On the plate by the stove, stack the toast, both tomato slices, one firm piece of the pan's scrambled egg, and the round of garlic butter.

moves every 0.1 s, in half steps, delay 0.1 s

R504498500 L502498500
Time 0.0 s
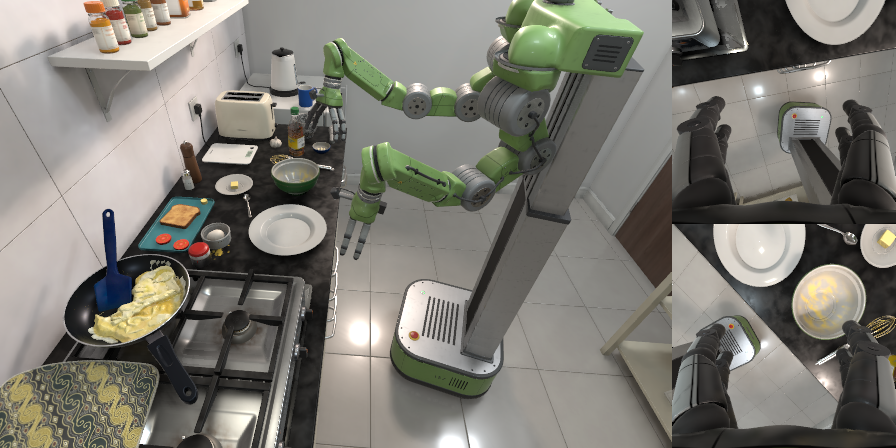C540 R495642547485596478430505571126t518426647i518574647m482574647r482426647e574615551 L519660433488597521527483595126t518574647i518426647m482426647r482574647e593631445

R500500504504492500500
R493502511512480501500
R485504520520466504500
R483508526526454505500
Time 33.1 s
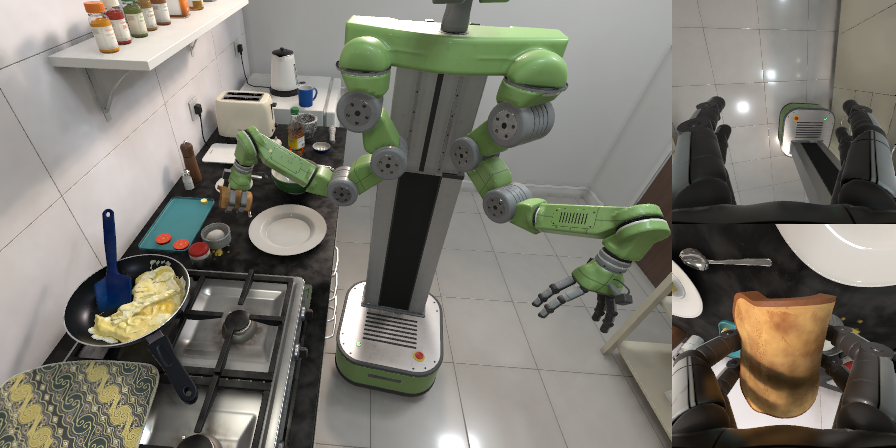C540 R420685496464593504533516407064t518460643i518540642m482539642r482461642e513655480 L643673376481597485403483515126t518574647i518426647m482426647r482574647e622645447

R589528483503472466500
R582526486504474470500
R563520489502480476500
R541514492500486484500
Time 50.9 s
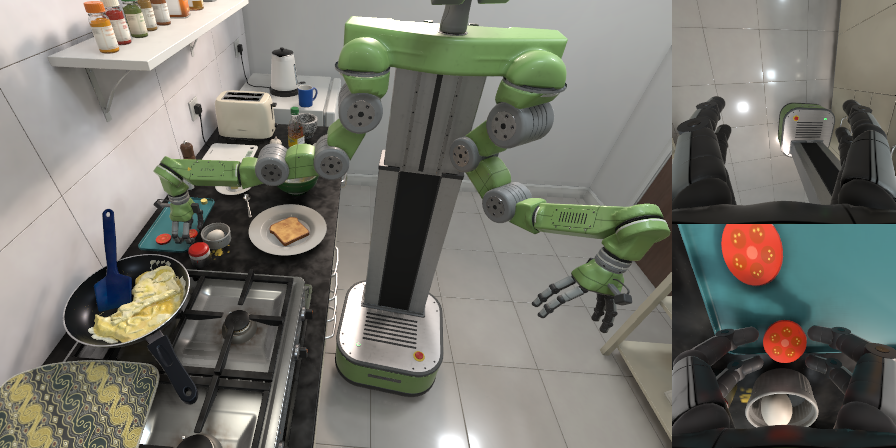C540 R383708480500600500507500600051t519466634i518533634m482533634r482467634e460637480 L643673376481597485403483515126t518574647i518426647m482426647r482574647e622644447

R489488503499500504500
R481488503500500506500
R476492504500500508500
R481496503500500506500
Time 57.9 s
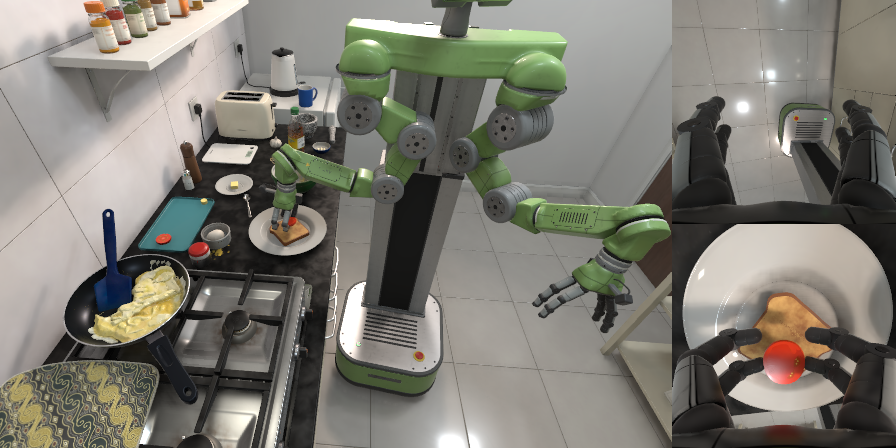C540 R463700487491600502522501597042t519471631i518529630m482529631r482471631e544649475 L643673376481597485403483515126t518574647i518426647m482426647r482574647e622644447

R526524504499502489500
R522528504500502492500
R512526503
R504516501t500495503i500506504m500502503r500498503
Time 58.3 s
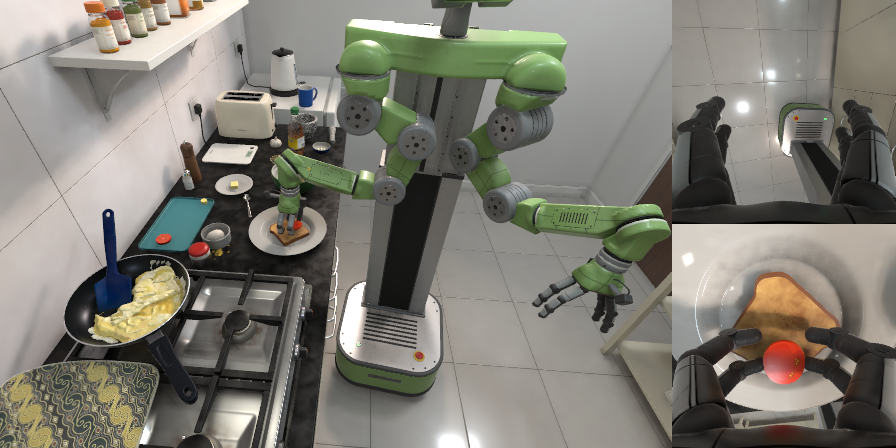C540 R468705488496600501524500597042t519471631i518529630m482529631r482471631e545650475 L643673376481597485403483515126t518574647i518426647m482426647r482574647e622644447

R500506500m500504504r500497504
Rm500504504r500496504e493534502
Rm500504502r500497502e492534500
Rr500497501
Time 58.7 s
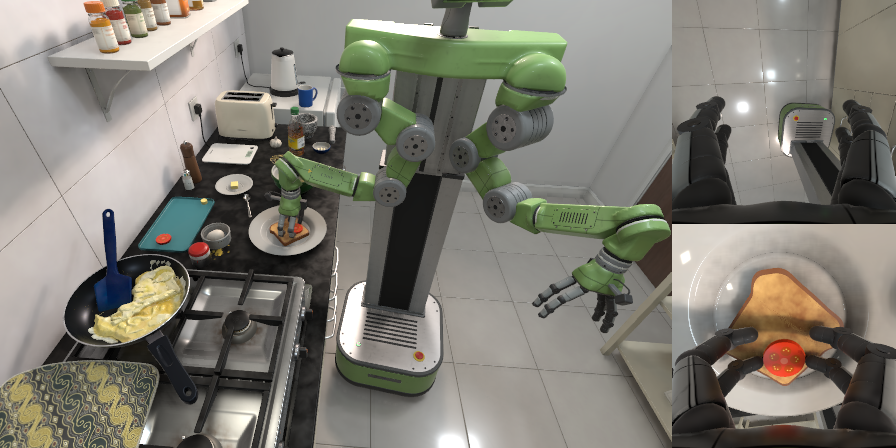C540 R468706488496600501524500597052t519466634i518534634m482532634r482468634e546651475 L643673376481597485403483515126t518574647i518426647m482426647r482574647e622644447

hold
Rm500502500r500497500
Rt500499501m500502500
Rm500502500
R496492501500500502500m500502500
R492474500500498506500e500504500
R480456499501498513500m500501500
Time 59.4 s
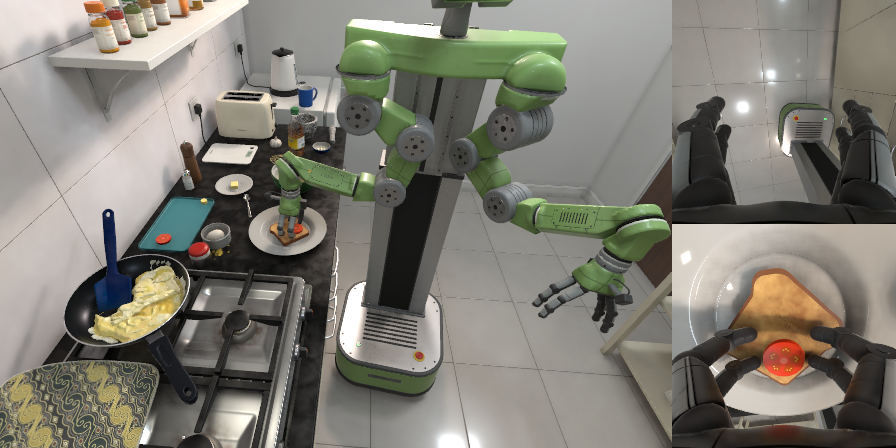C540 R468706488496600501524500597053t519465635i518534634m482535635r482465635e545651475 L643673376481597485403483515126t518574647i518426647m482426647r482574647e622644447

R466444497501496519500m500499500r500501500
R444442494500494523500t500501499i500500499m500498499r500501499
R422450490502494525500
R405458490501494527500t500502500i500497500m500497500r500503500
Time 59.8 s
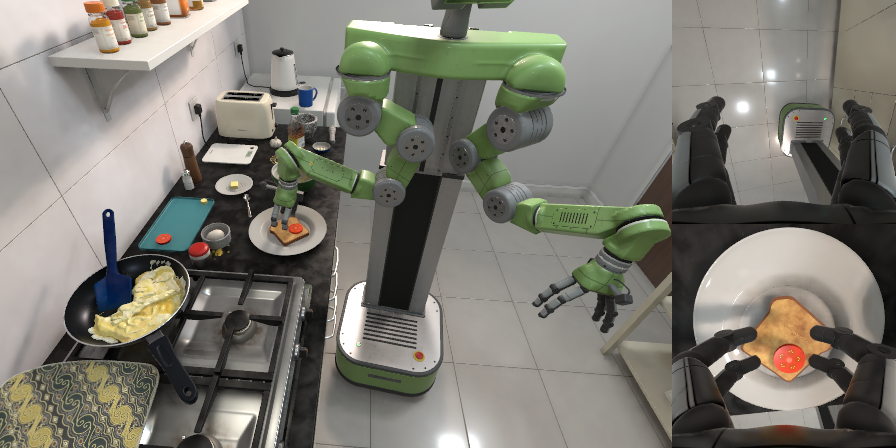C540 R460695487483599502521502598053t519465635i518535634m482536635r482465634e544652475 L643673376480597485403483515126t518574647i518426647m482426647r482574647e622644447

R400462489501494527500t500500499i500499499m500499499r500501499
R398464488501494529500t500500501i500498500m500498500r500502500
R398466488501494529500t500502499i500495498m500495498r500505498
R400468489501494529500t500501499i500501500m500501500r500500499
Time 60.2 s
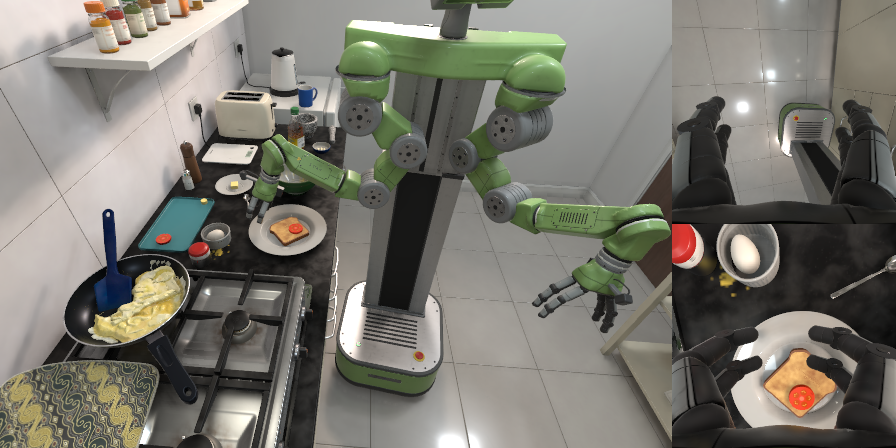C540 R439686485464593502516504599051t519466634i518533633m482533634r482467634e532656478 L643673376480597485403483515126t518574647i518426647m482426647r482574647e622644447

R398470488503494530500t500502499i500497499m500497499r500503499
R395472490502496523500t500500498i500502499m500502499r500498499
R395474490499496512500t500501499i500499499m500498499r500501499
R393476489500496502500t500500498i500501498m500501498r500499498
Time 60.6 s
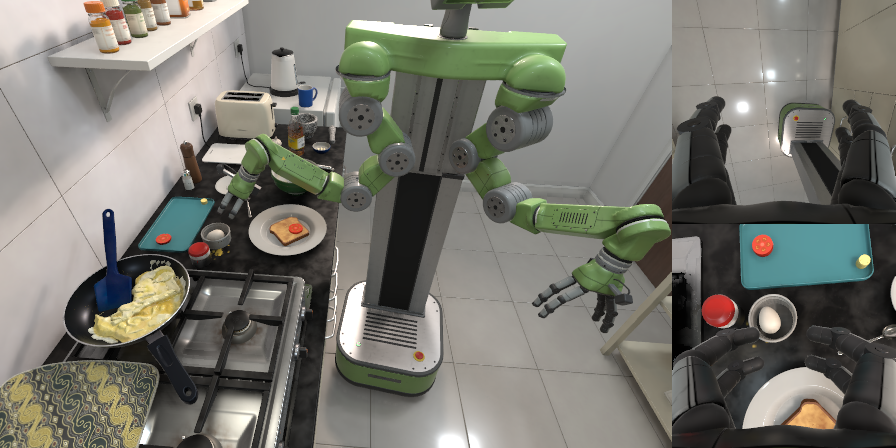C540 R416680482448585502511505599047t519468633i518531632m482531633r482469632e518659479 L643673376480597485403483515126t518574647i518426647m482426647r482574647e622644447

R391476489499496496500t500501499i500498499m500498499r500502499
R391478489499498496500t500500499i500501499m500501499r500500499
R393480489499498496500
R397480490500496494500i500501500m500500499
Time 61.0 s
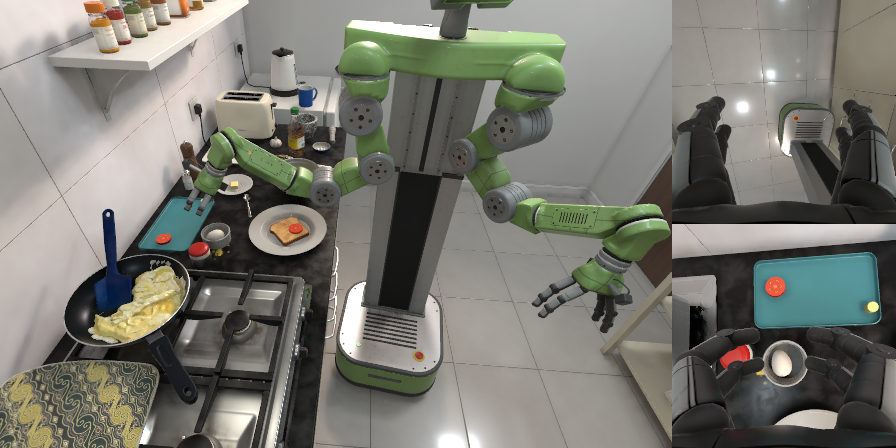C540 R393675479449586500509505599046t519469631i518531631m482531631r482469631e494654479 L643673376480597485403483515126t518574647i518426647m482426647r482574647e622644447

R401480491
R416484491500498498500
R440490493500498498500
R468492498
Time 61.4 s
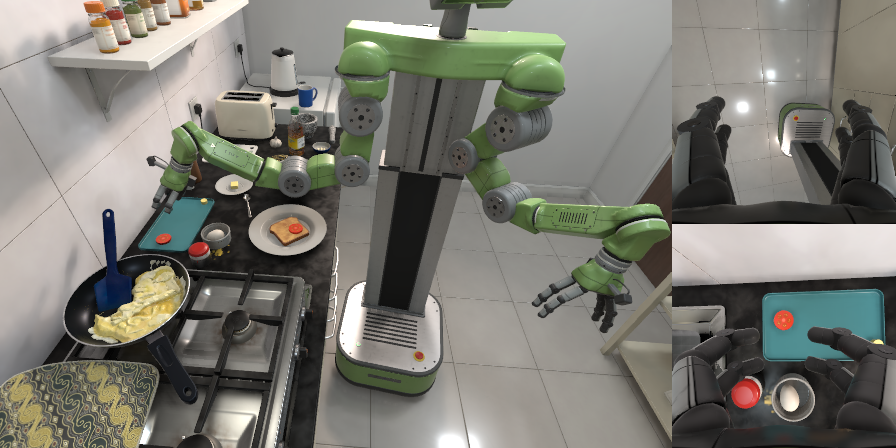C540 R372671477453588499507505600047t519468631i518532631m482531630r482469631e473645478 L643673376480597485403483515126t518574647i518426647m482426647r482574647e622644447

R489496501
Re485526500
Re487526501
hold
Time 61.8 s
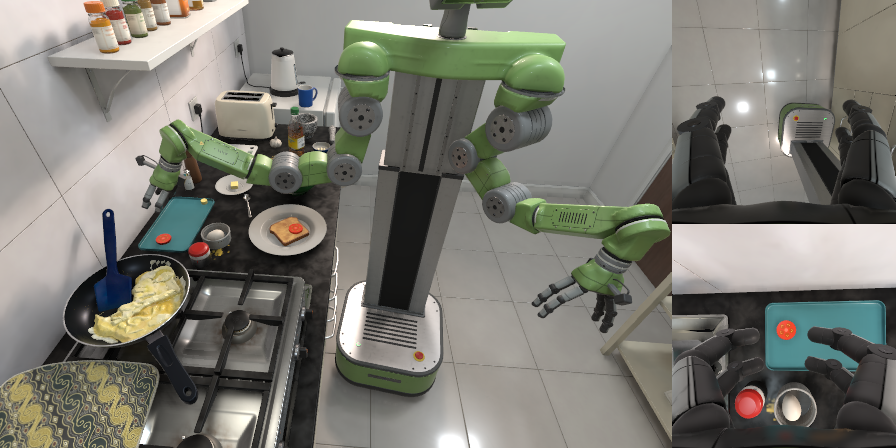C540 R368671476453588499506504600047t519468631i518532631m482531630r482469631e469642478 L643673376481597485403483515126t518574647i518426647m482426647r482574647e622644447

Re487520501
Re489518501
Re489518501
R504496501
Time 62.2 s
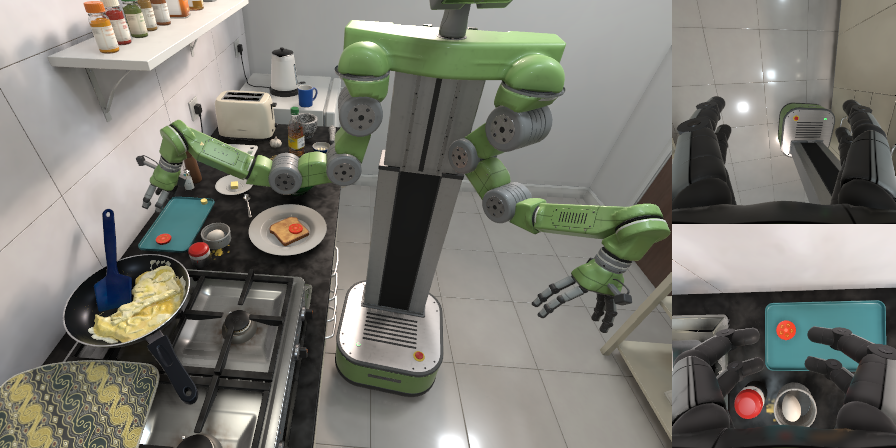C540 R367671476453588499506505600047t519468631i518532631m482531630r482469631e469643478 L643673376481597485403483515126t518574647i518426647m482426647r482574647e622644447

R506496501
R506496501
Re490518499
Re487518501
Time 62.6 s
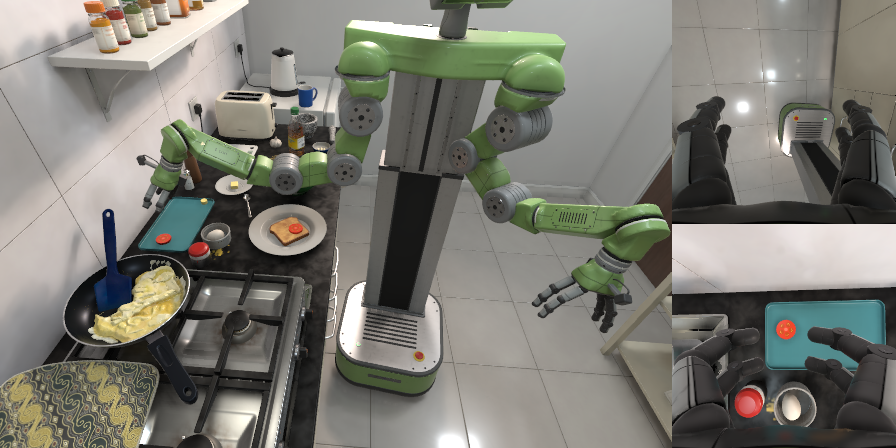C540 R368670476453588499506505600047t519468631i518532631m482531630r482469631e469643478 L643673376481597485403483515126t518574647i518426647m482426647r482574647e622644447

hold
Re493508502
R501506502 L502508500
R501522502e494532500 L502524500e500524500
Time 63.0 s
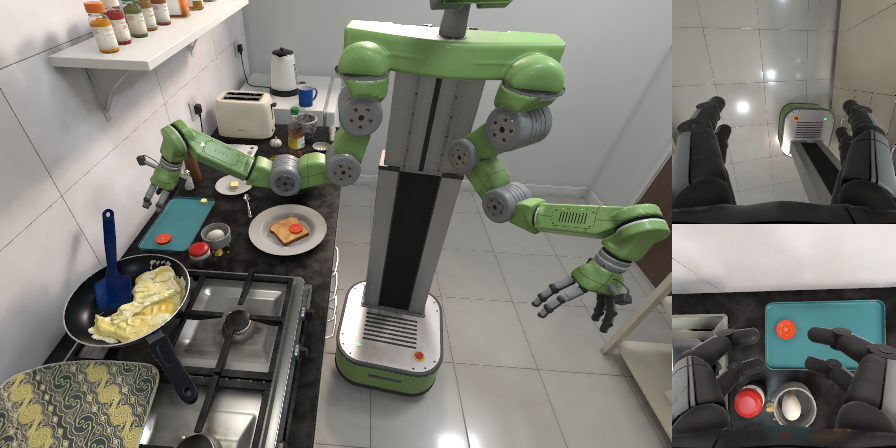C540 R368671476453588499506504600047t519468631i518532631m482531630r482469631e468645478 L643673376481597485403483515126t518574647i518426647m482426647r482574647e622644447

R504540501e494552500 L502542500e500540500
R502550500e498554500 L501552502e500552502
R502554500e500550500 L502556500e500556500
R502550500e500548500 L504552501e500552500
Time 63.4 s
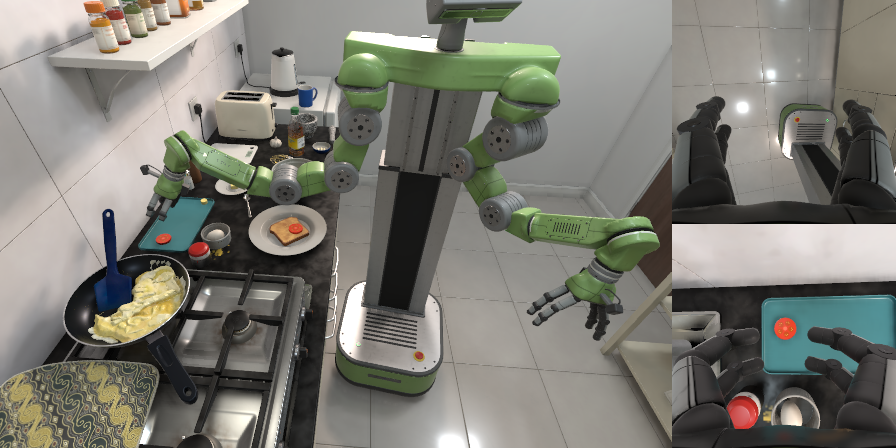C540 R368680476453588499506505600047t519468631i518532631m482531630r482469631e468653478 L643683376481597485403483515126t518574647i518426647m482426647r482574647e622652448

R504540501e498544500 L504544501e500544500
R502534500e498540501 L503538503e500540500
R501528502e496536501 L501530502e500532500
R501514502e496522501 L502516500e500516500
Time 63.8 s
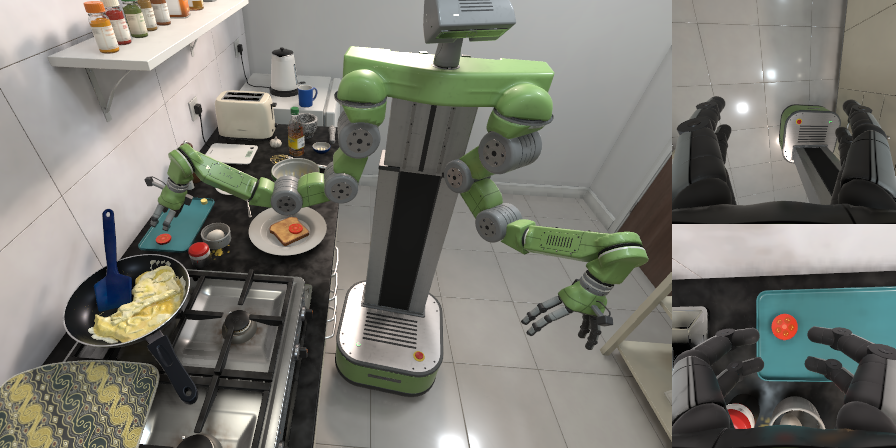C540 R368689476453588499506505600047t519468631i518532631m482531630r482469631e468663478 L643692376481597485403483515126t518574647i518426647m482426647r482574647e622662447

L502504500
hold
hold
hold
R494514500500500485500t500501500i500499500
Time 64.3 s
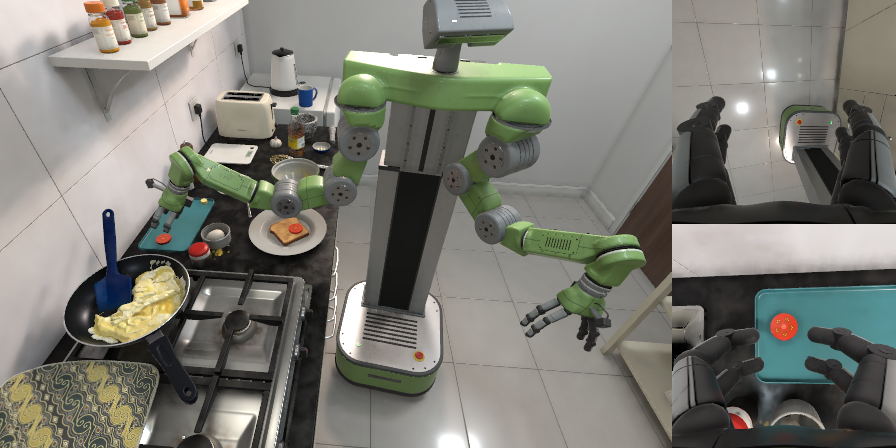C540 R368690476453588499506505600047t519468631i518532631m482531630r482469631e468666478 L643693376481597485403483515126t518574647i518426647m482426647r482574647e622664447

R484530500499500471500i500497499m500497499r500504499
R475540500500500461500i500499500m500499500r500501500
R471548499501500455500t500501500i500497499m500497499r500503499
R475546500500500459500i500501500m500501501r500499500
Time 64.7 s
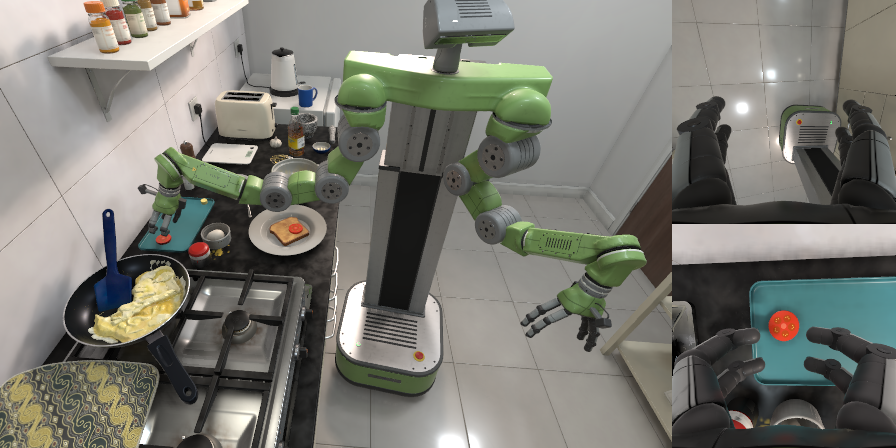C540 R365697476470595499507503600045t519469631i518530630m482529630r482471630e458658478 L643693376481597485403483515126t518574647i518426647m482426647r482574647e622664447

R482538499500500469500
R489532501500500477500i500501501
R500528502501500488500
R507526506501500496500t500501500i500499500m500499500r500501501
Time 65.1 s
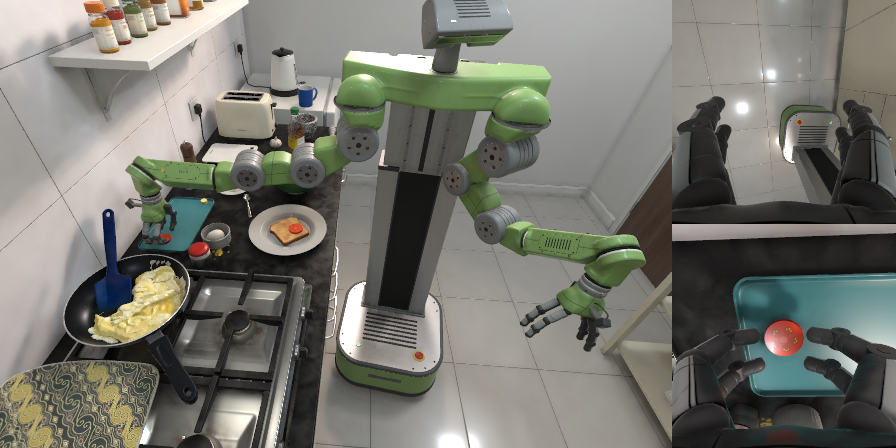C540 R361706476496600499508501600045t519470631i518530630m482530631r482470630e441638478 L643693376481597485403483515126t518574647i518426647m482426647r482574647e622664447

R515520512
R522504520500500500500t500502500i500498500m500498500
R529502524499500498500t500503499i500496499m500497499r500503499
R529498524499500498500t500501500i500499500m500499500r500501500
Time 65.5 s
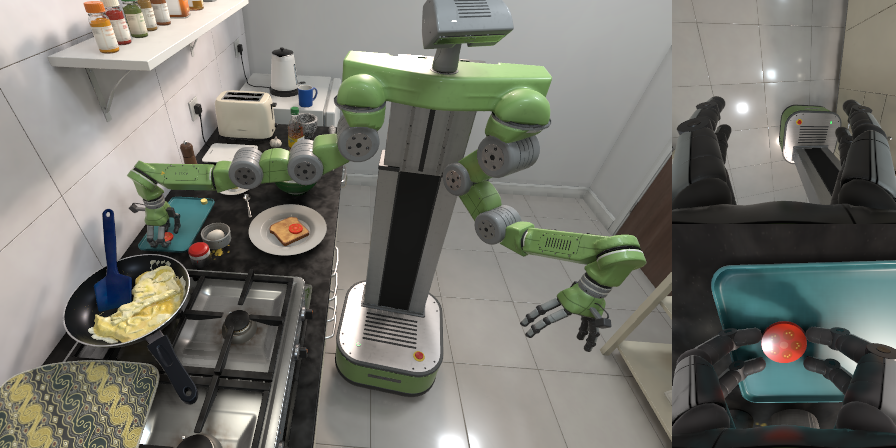C540 R364710478499600500508500600043t519471631i518530631m482529631r482471631e442640479 L643693376481597485403483515126t518574647i518426647m482426647r482574647e622664447

R533500515500500498500
R538502506
R542502498
R542502498
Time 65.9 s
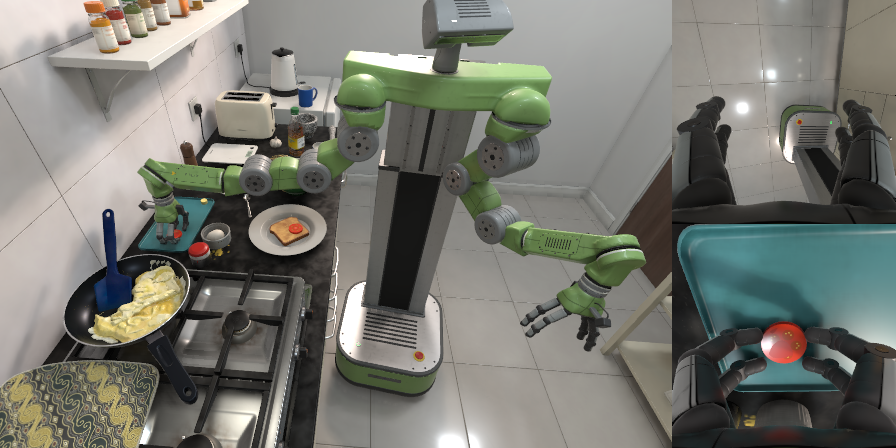C540 R370710481499600500508500600041t519472631i518529631m482528631r482472631e448647480 L643693376481597485403483515126t518574647i518426647m482426647r482574647e622664447

R536504497i500499500
R529506499
R519506499
Rt500502500i500497500m500498500r500502500
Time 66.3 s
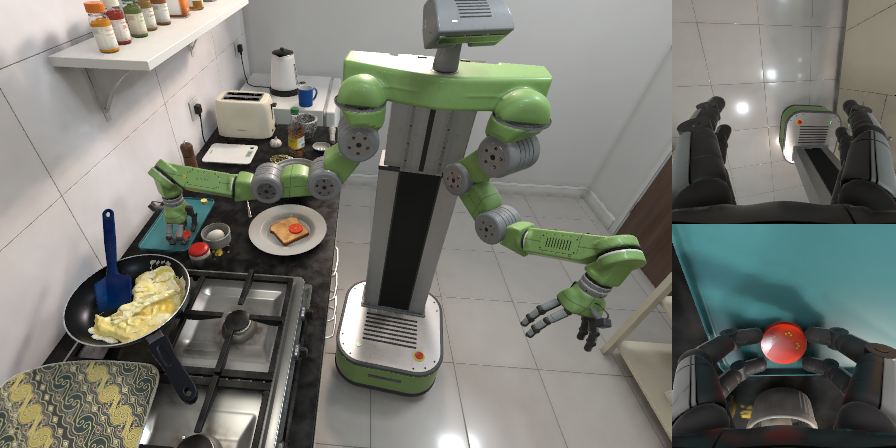C540 R378711481499600500508500600041t519472631i518529631m482528630r482472631e455653480 L643693376481597485403483515126t518574647i518426647m482426647r482574647e622664447

Rt500505500i500495500m500495500r500505500
hold
Ri500495500m500495500r500505500
Rt500499500i500498500m500499500r500501500
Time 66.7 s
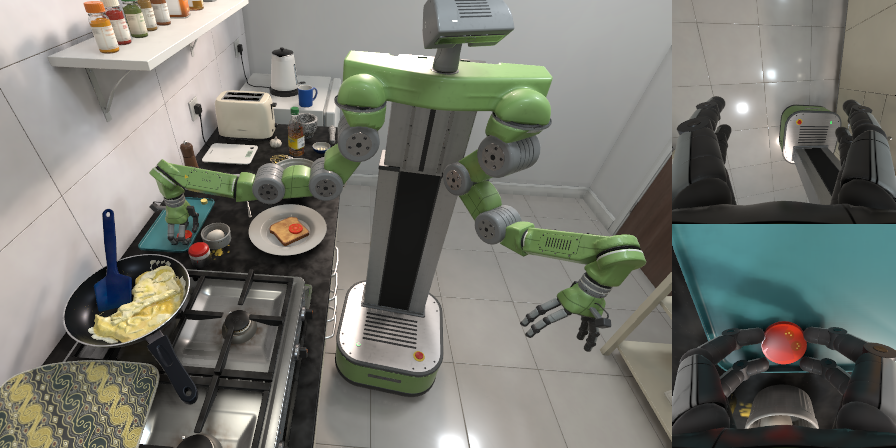C540 R378711481500600500508500600037t519474631i518527630m482524630r482476630e455654480 L643693376481597485403483515126t518574647i518426647m482426647r482574647e622664447

Rt500502499i500495499m500497499r500503499
Rt500504498i500492498m500495498r500506498
Rm500494498
Rt500505499i500492498
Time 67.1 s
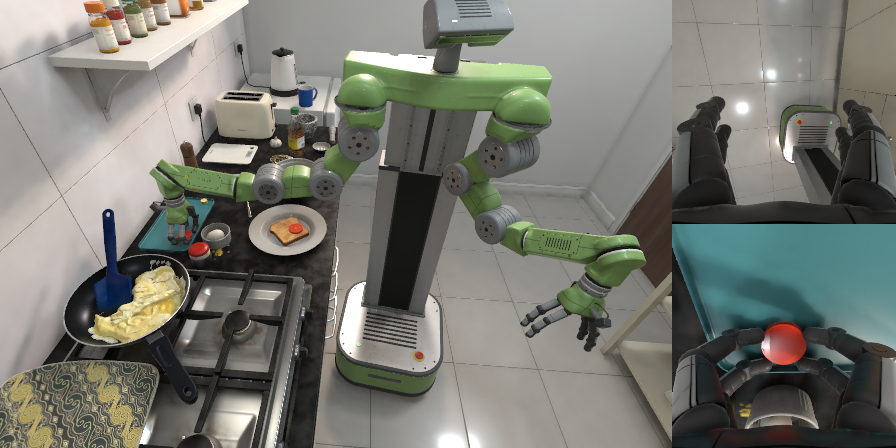C540 R378711481500600500508500600036t519474630i518526630m482521630r482479630e455654480 L643693376481597485403483515126t518574647i518426647m482426647r482574647e622664447

Rt500505499i500492498m500496499r500504499
hold
Rt500505499i500492498
R502492500t500506499i500492498m500497499r500503499
R504480501r500503499
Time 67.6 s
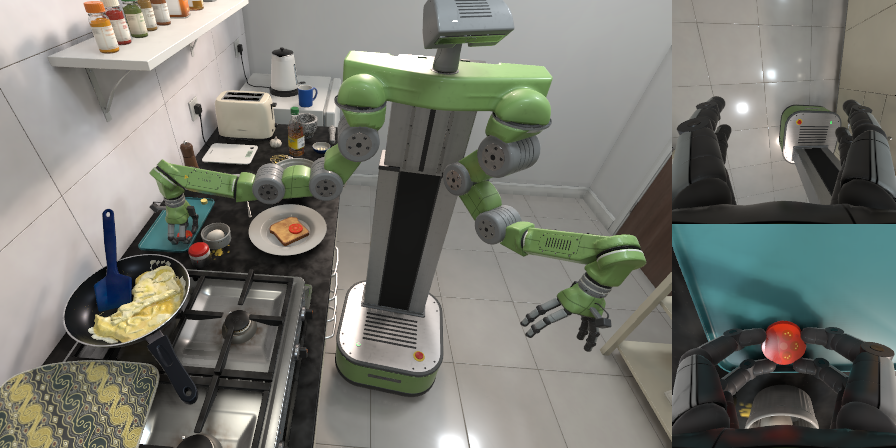C540 R378711481500600500508500600033t519476630i518524630m482517629r482483629e455654480 L643693376481597485403483515126t518574647i518426647m482426647r482574647e622664447

R506474501m500498500
R510472501t500504499i500494499r500501501
R518480501t500498501i500503502m500507502r500493502
R525492498m500507502
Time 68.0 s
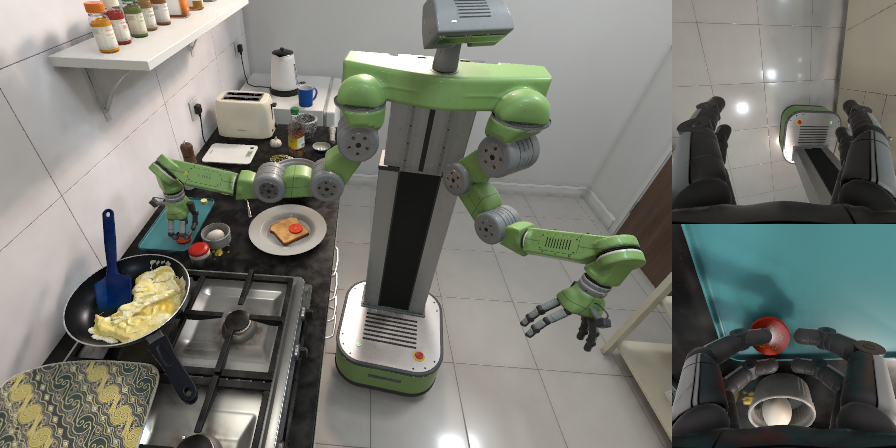C540 R380706481500600500508500600020t519481629i518517628m482515628r482485629e456652480 L643693376481597485403483515126t518574647i518426647m482426647r482574647e622664447

R521506499
R510508501
hold
hold
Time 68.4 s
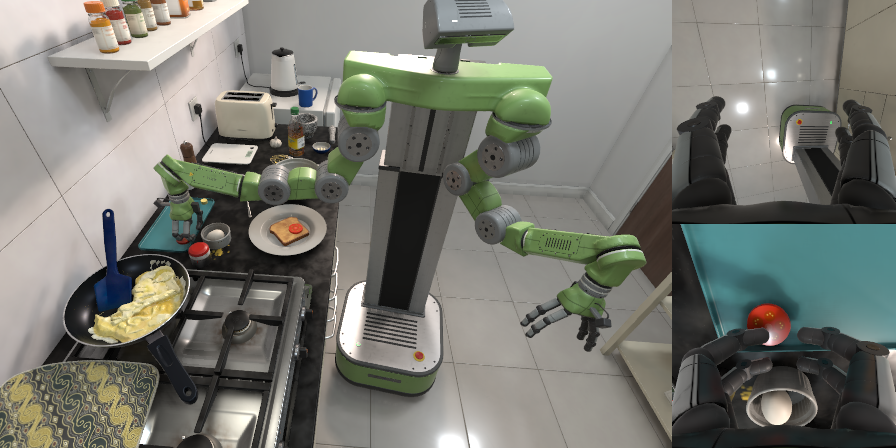C540 R383707480500600500508500600028t519478630i518522630m482522630r482478630e459654480 L643693376481597485403483515126t518574647i518426647m482426647r482574647e622664447

hold
Rt500495500i500506500m500506500r500494500
Rt500489502i500511502m500511502r500489502
Rt500488503i500512503m500512503r500488503
Rt500492503m500508503r500492503
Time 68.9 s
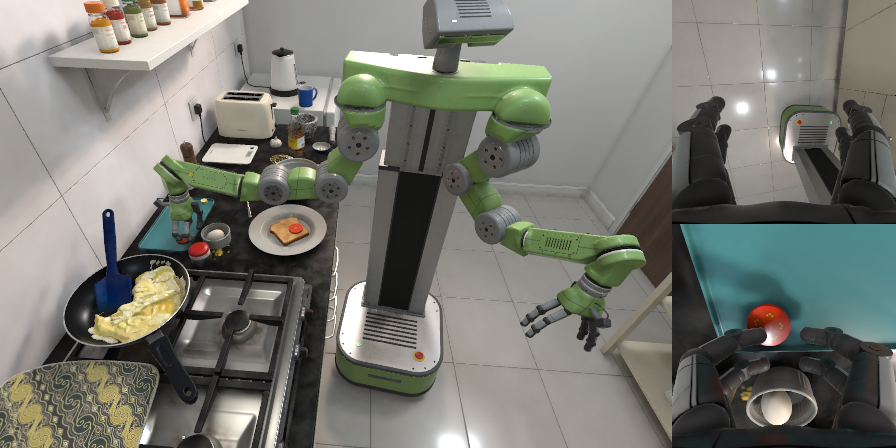C540 R383707480500600500508500600036t519474631i518526631m482526631r482474631e459654480 L643693376481597485403483515126t518574647i518426647m482426647r482574647e622664447

hold
hold
hold
R493496502501500504500
R483494504500500506500
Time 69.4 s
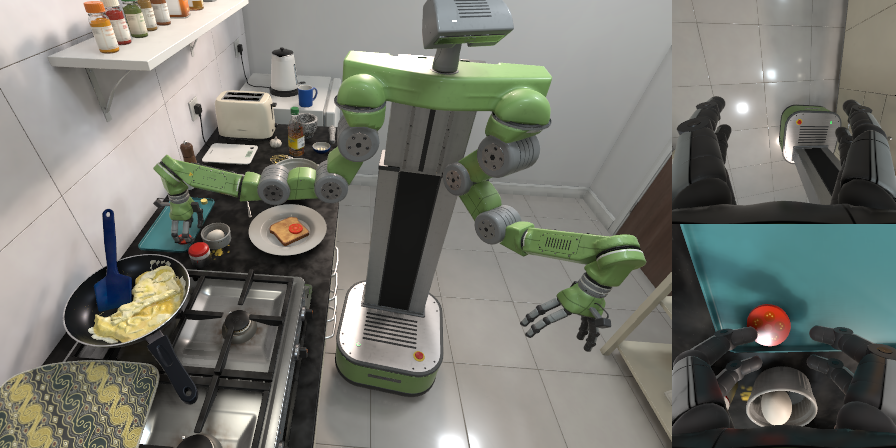C540 R383707480500600500508500600053t519466634i518534633m482534634r482466633e459654480 L643693376481597485403483515126t518574647i518426647m482426647r482574647e622664447

R478494505500500506500
R479496503500500506500
R487496501
hold
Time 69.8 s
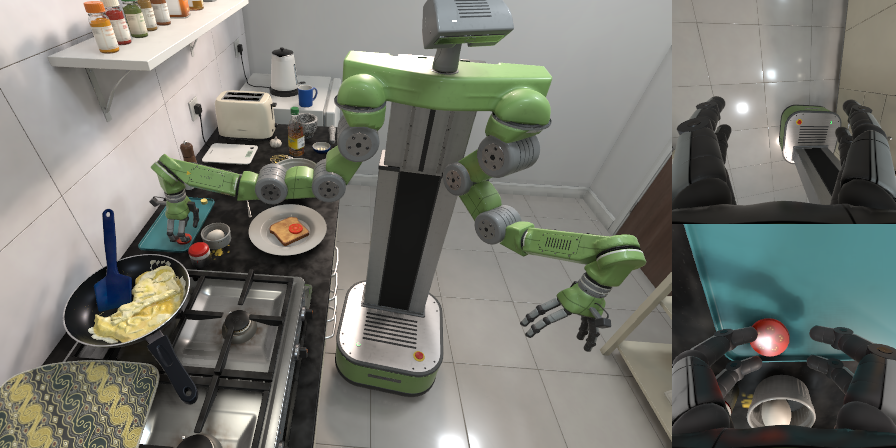C540 R378706481496600500508500600053t519466634i518534633m482534634r482466633e457654480 L643693376481597485403483515126t518574647i518426647m482426647r482574647e622664447

R501498502500500502500
hold
R502498500
hold
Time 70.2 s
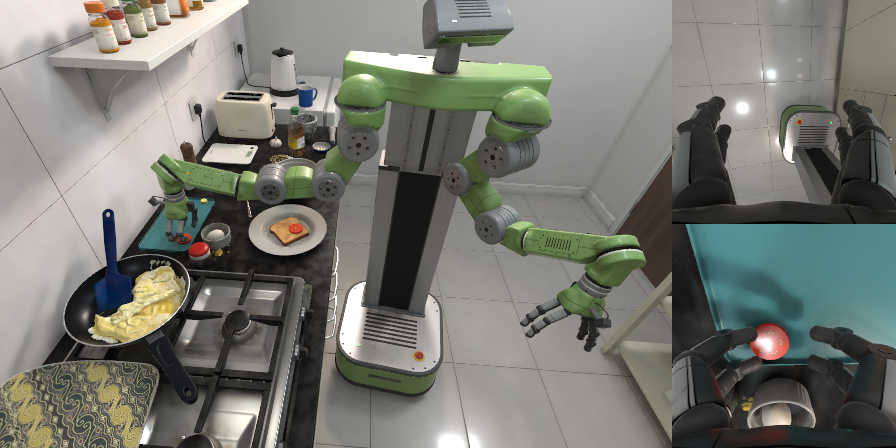C540 R378706481495600500508500600053t519466634i518534633m482534634r482466633e457654480 L643693376481597485403483515126t518574647i518426647m482426647r482574647e622664447

hold
R502500492500500498500t500502498i500499500m500499500r500501500
R504502483500500494500t500504498i500495499m500495499r500505499
R503506480500500492500t500503497i500498497m500498497r500502497
R503512486t500501500i500499500m500499500r500501500
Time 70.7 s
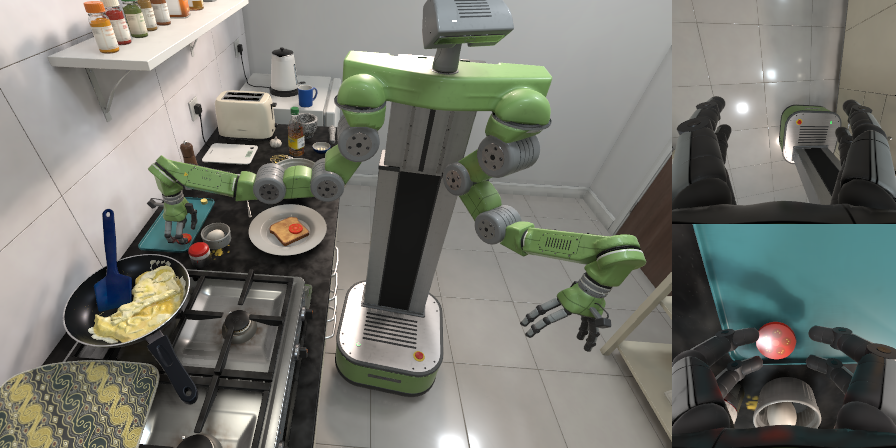C540 R378707478498600500508500600048t519468632i518532633m482532633r482468633e456653479 L643693376481597485403483515126t518574647i518426647m482426647r482574647e622664447

R502512499500500498500t500502500i500497499m500497499r500503499
R504512509t500499499i500499499m500500499r500500499
R502506515t500499500i500500499m500500499r500500499
R504504517t500502498i500495497m500495497r500505497
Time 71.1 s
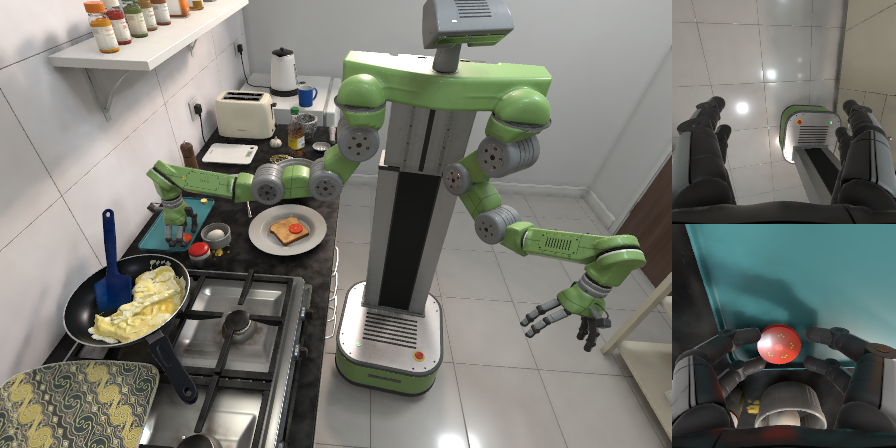C540 R378710478500600501508499600045t519469631i518530631m482530631r482470631e455653478 L643693376481597485403483515126t518574647i518426647m482426647r482574647e622664447

R502506515t500503500i500498500m500498500r500502500
R501508511t500501500i500496499m500496499r500504499
R503506505t500504499i500492498m500493498r500507498
R503504503t500501499i500496499m500496499r500504499
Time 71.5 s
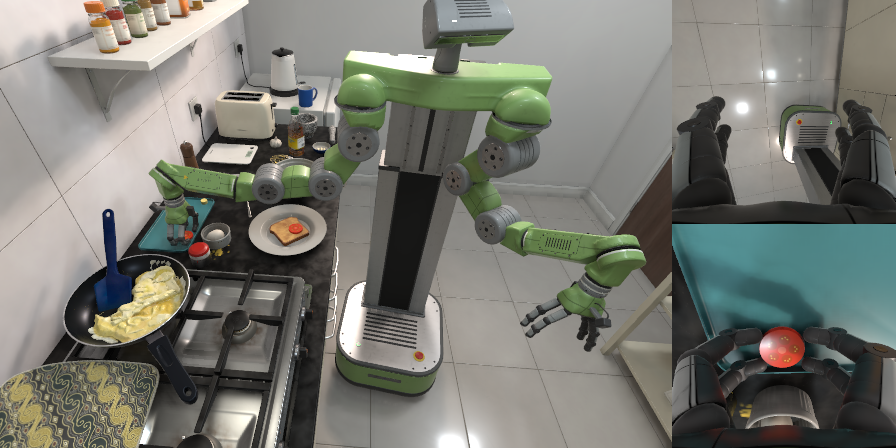C540 R378711481500600500508500600040t519471631i518527630m482527630r482473630e455653480 L643693376481597485403483515126t518574647i518426647m482426647r482574647e622664447

Ri500499500m500499500r500501500
Rt500500501i500500501m500501501r500500501
Rt500501501i500498501m500499501r500502501
Rt500504500i500494499m500495499r500506499
Rt500505499i500493498m500494498r500507498
Rt500505499i500493498m500494498r500507498
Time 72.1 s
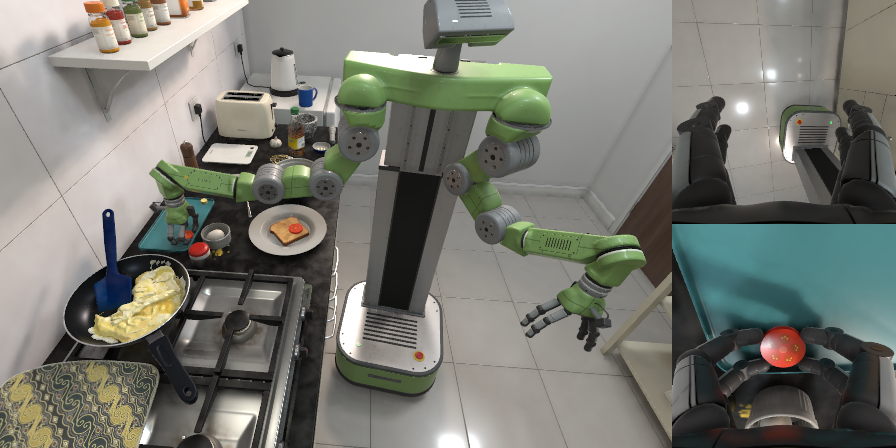C540 R378711481499600500508500600035t519473630i518524630m482523630r482476630e455654480 L643693376481597485403483515126t518574647i518426647m482426647r482574647e622664447

Ri500493498m500494498
Rt500504499r500506499
Rm500495499
R504500501t500504499i500493498m500495499r500507499
R504490501t500504499
R504478501t500505499m500494499r500507498
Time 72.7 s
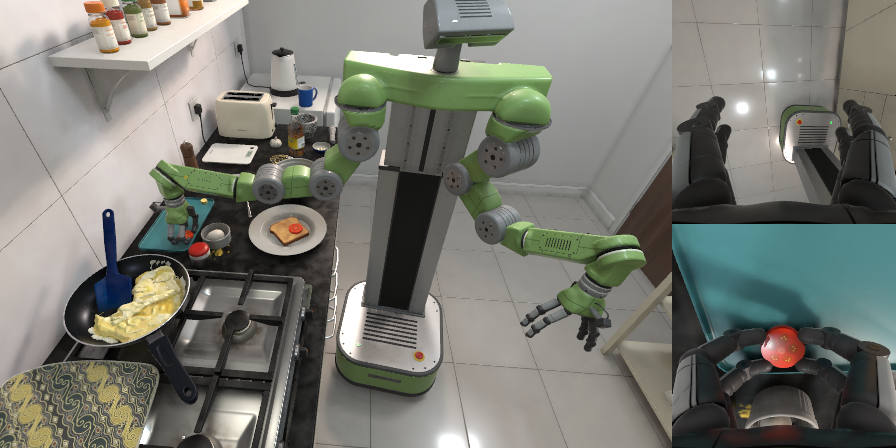C540 R378711481499600501508500600030t519475630i518521630m482520629r482479630e455654480 L643693376481597485403483515126t518574647i518426647m482426647r482574647e622664447

R506472501i500493498
R510472501i500495499r500504499
R520480501t500504499m500499500
R527492499i500497500r500499501
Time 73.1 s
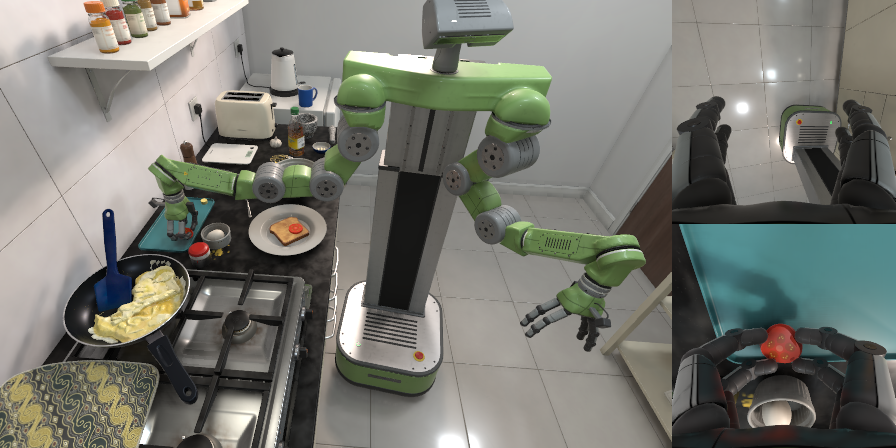C540 R379706481499600501508499600026t519477630i518519629m482516629r482485628e456652480 L643693376481597485403483515126t518574647i518426647m482426647r482574647e622664447

R521506499t500503499m500500501r500499501
R510514501t500503499i500497500r500499501
R504512501t500500501i500501501m500504502r500495502
Rt500494502i500509502m500511503r500488504
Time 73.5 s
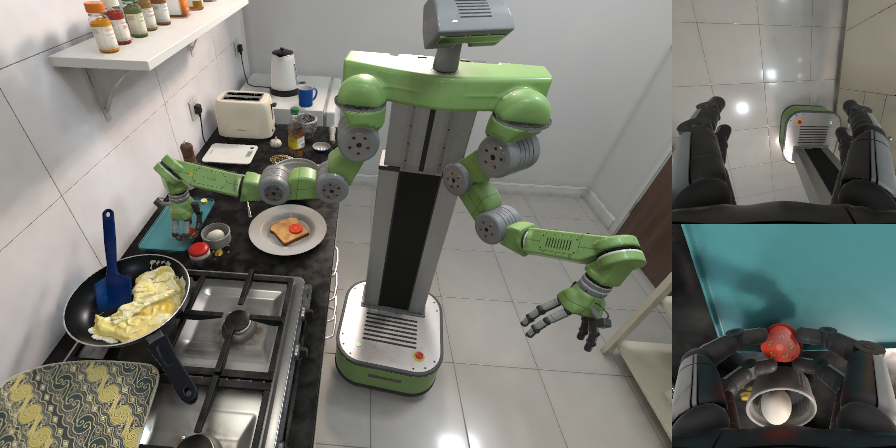C540 R383707480499600501508499600026t519477631i518519631m482517630r482484629e460655480 L643693376481597485403483515126t518574647i518426647m482426647r482574647e622664447

Rt500490502i500514502m500516503r500483504
R504500501t500489502i500513502m500515503r500483504
Rm500509501r500484503
Rr500487503
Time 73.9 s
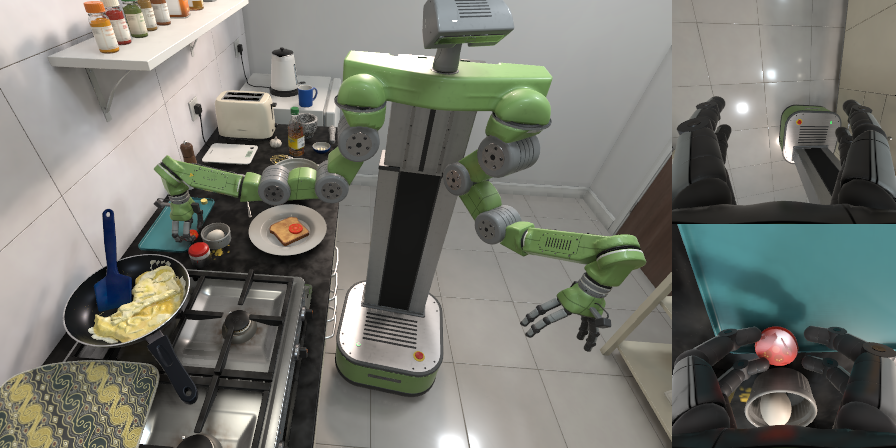C540 R383707481500600500508500600046t519468633i518530633m482530633r482473632e460655480 L643693376481597485403483515126t518574647i518426647m482426647r482574647e622664447

Rt499500500
R500496500t500501500r500500501
R493490502500500502500r500503500
R485486502501500504500r500504499
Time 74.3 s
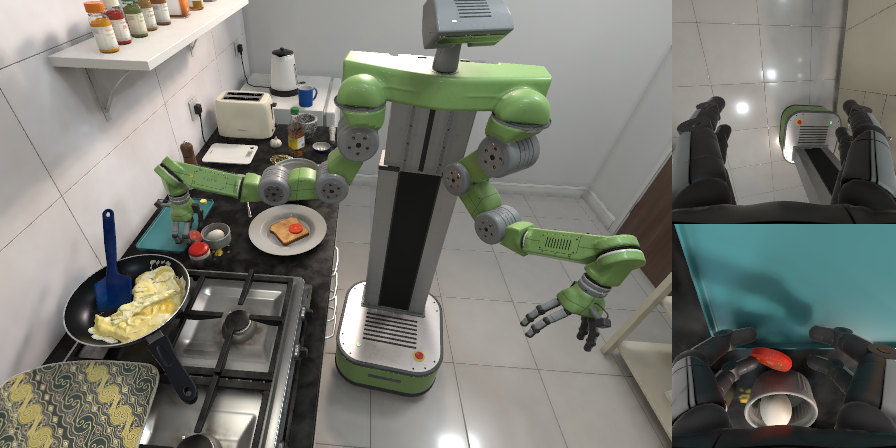C540 R383708480500600501508499600052t518465634i518534633m482534634r482461634e460655480 L643693376481597485403483515126t518574647i518426647m482426647r482574647e622664447

R479490503500500508500r500504499
R477496502500500508500r500502499
R485498502
hold
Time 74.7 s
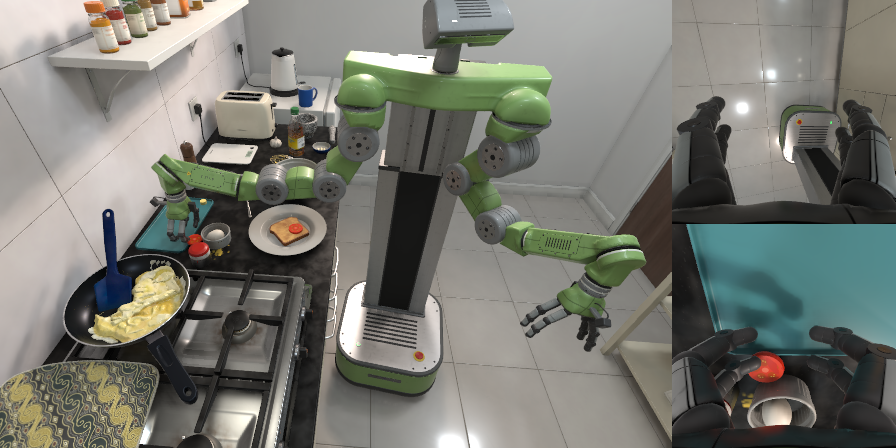C540 R378706481496600501508500600052t519466634i518534633m482534633r482466633e458654480 L643693376481597485403483515126t518574647i518426647m482426647r482574647e622664447

R501498502
Rr500500501
hold
hold
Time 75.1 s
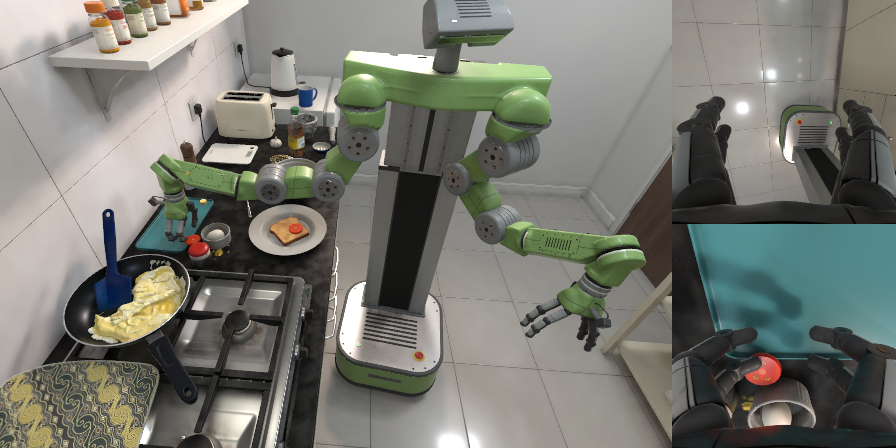C540 R378706481495600501508500600052t519466634i518534633m482534633r482466633e457654480 L643693376481597485403483515126t518574647i518426647m482426647r482574647e622664447

hold
R502500500
hold
hold
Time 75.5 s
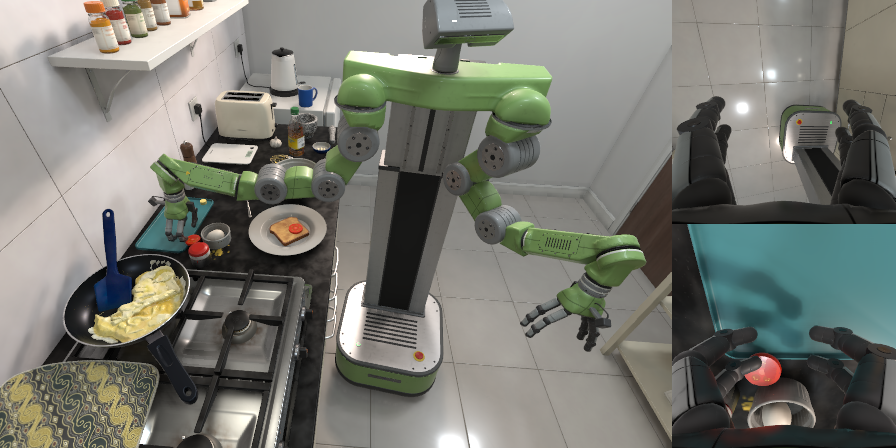C540 R378706481495600501508500600052t519466634i518534633m482534633r482466633e457654480 L643693376481597485403483515126t518574647i518426647m482426647r482574647e622664447

R508498492500500502500t500500501i500501501m500501501r500499502
R516496479501502504500t500499501i500502502m500501502r500498503
R522496471501502504500
R523498467501502504500t500499501r500497502
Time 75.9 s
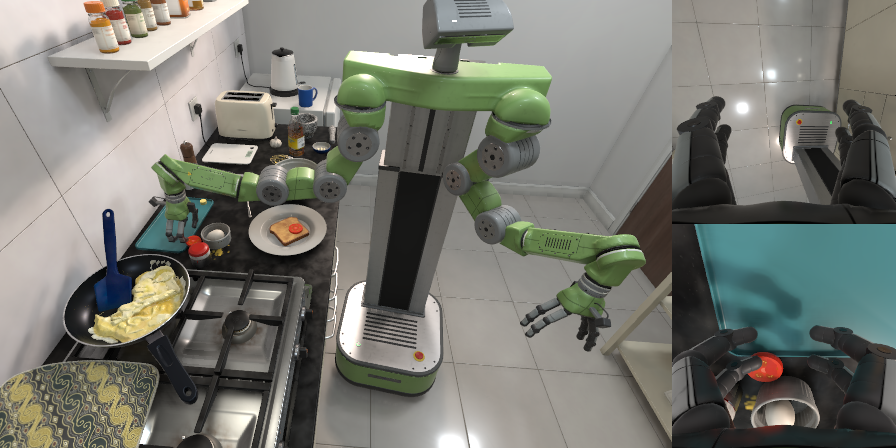C540 R379706479494600501508500600053t519465635i518535634m482535634r482466634e459655479 L643693376481597485403483515126t518574647i518426647m482426647r482574647e622664447

R517506475
R510514486500502502500t499500500i500499500m500500499r500501499
R505516495t500500499i500499499
R504518501
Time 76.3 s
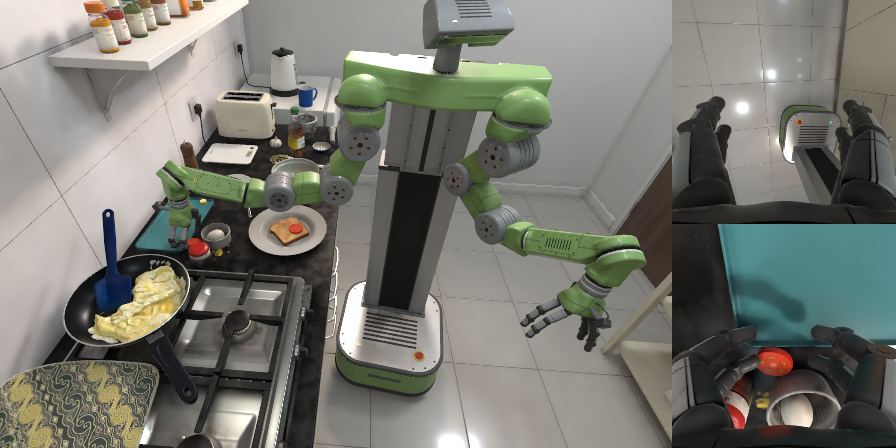C540 R382707473491600501510500600055t519465635i518536635m482535635r482464636e463659476 L643693376481597485403483515126t518574647i518426647m482426647r482574647e622664447

R501510502r500500499
hold
hold
Rt500502498i500497496m500497496r500503496
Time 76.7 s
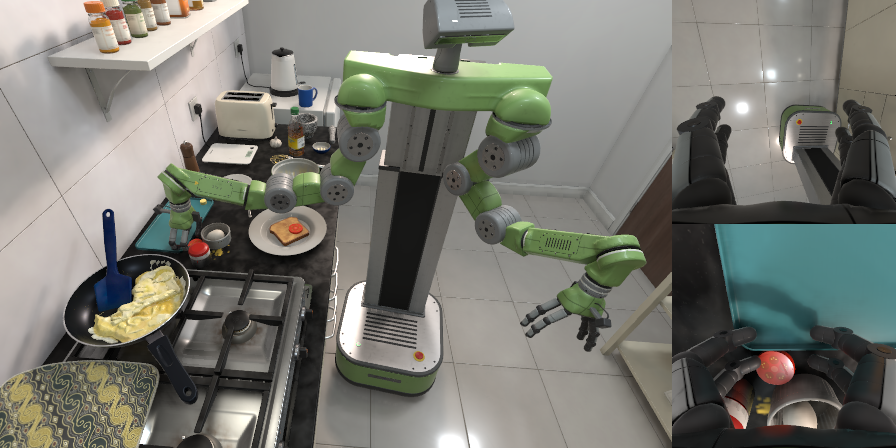C540 R382709473491600501510500600054t519465634i518535634m482535634r482465634e464660476 L643693376481597485403483515126t518574647i518426647m482426647r482574647e622664447

Rt500505496i500495496m500495496r500506496
Rm500495497
Ri500497499
Rt500502500m500498500
